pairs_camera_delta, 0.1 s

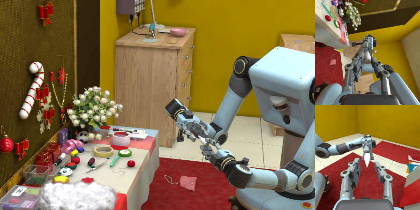R 163 131 1887, 39 51 -77, -90 1 -44, 40. L 189 149 1839, -41 -42 81, 28 -90 -33, 19. Camera 883, 4 -95 -30

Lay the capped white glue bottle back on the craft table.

R: position x=-32 y=+21 z=-11 rotation rx=+7.3 ry=+0.7 rz=+3.7 | L: position x=-32 y=+14 z=-11 rotation rx=-7.6 ry=+0.4 rz=-4.1 grip=-19
